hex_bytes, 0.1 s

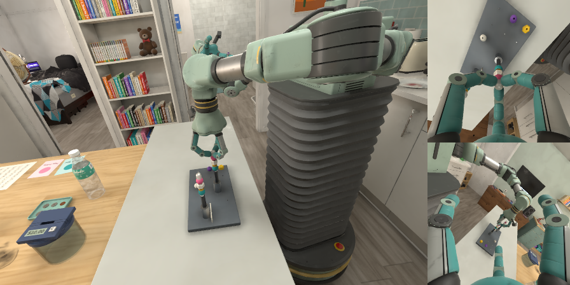R 7 115 836, 35 7 -94, -93 -13 -35, 142, tips 0 -82 147, 71 41 147, -71 41 147. L -37 335 489, 0 100 0, 41 0 91, 9, tips 0 12 132, 10 -6 131, -11 -6 132. Base. Camera 492, -5 51 86, 99 11 0

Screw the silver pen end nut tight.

8008008008008008000008008008008008008008008008007F57FD7FF80D7EAAB5FFF800800800800800800800800800800800800
